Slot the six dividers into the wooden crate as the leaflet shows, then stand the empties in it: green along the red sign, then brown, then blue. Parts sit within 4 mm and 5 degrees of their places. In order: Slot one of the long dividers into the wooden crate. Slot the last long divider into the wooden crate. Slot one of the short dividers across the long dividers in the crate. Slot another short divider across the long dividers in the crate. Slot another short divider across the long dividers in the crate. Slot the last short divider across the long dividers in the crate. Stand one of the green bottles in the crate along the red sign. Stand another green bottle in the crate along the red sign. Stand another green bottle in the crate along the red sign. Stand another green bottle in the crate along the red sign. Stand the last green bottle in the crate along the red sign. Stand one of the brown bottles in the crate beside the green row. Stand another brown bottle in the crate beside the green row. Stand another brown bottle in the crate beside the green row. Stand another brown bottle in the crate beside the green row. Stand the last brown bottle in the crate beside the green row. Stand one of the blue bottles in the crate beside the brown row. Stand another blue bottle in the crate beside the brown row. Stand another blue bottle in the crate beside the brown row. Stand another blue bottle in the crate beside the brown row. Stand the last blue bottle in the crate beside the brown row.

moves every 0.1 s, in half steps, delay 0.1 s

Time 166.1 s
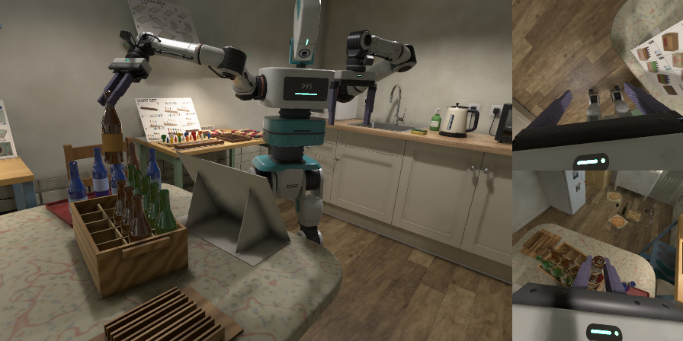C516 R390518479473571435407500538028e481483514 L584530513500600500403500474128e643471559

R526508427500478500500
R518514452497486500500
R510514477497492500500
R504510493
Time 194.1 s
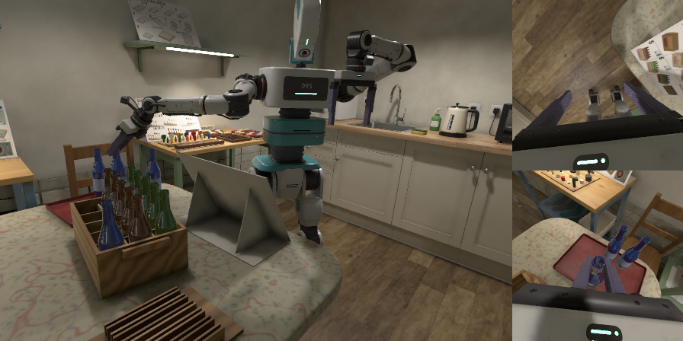C516 R366563533432571515522500598027e487513512 L584530513500600500403500474128e643471559

R515408439499472502500
R518414433502468501500e527442497 Le500502500
R519416429502468501500
R519416429499470502500
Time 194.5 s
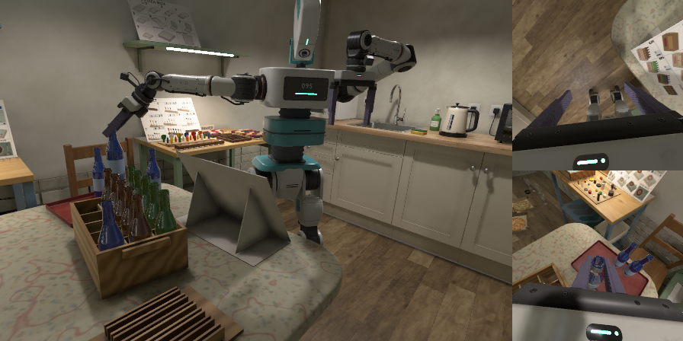C516 R370543519430571500499499600027e492500511 L584530513500600500403500474128e643471559

R521416430499470502500
R522416429499468502500
R523418425500468500500
R525430419500468500500
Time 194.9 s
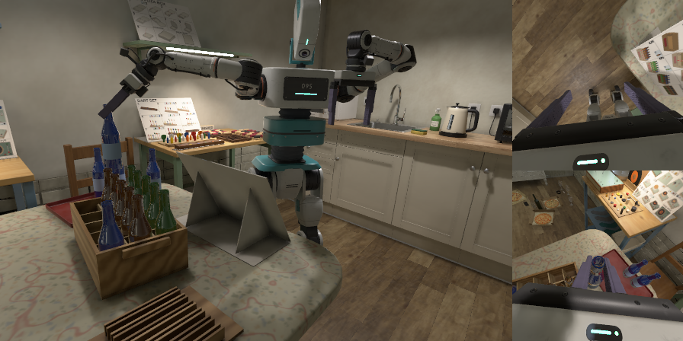C516 R375525503432571483475500597027e495489513 L584530513500600500403500474128e643471559

R528444410499466502500
R531464400499466502500
R535482395500468500500
R538496392500468500500
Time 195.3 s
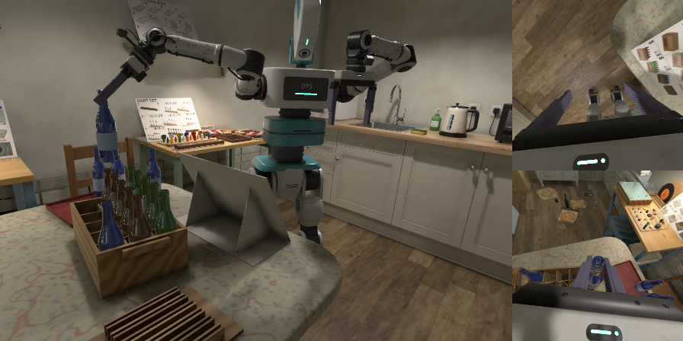C516 R382517482438571467452499588027e497484514 L584530513500600500403500474128e643471559

R538500392497468500500
R538500392497468500500
R536500394500470500500
R536500394500470500500
